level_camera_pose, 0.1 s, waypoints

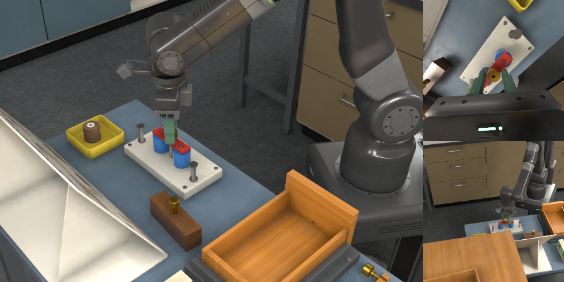R -77 700 916, 0 100 0, 4 0 100, 35. Camera 1641, 1 62 78, 100 -1 0
R481675479500600500504500600035

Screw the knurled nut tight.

R481675479500600500505500600019
